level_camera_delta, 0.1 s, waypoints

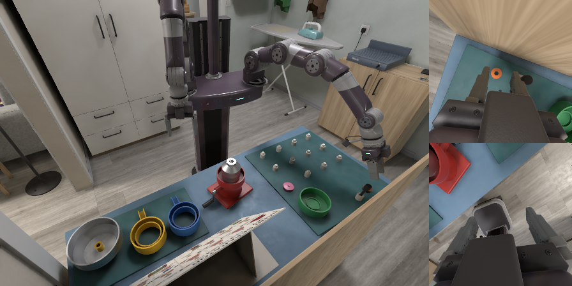R -137 529 706, 1 99 -14, -100 0 -8, 94. L 616 628 562, 31 88 -37, -75 -1 -66, 42. Base. Camera 740, -1 64 77, 100 1 0

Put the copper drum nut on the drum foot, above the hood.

R500500500501500500500 L500494500498500500500 B500500501
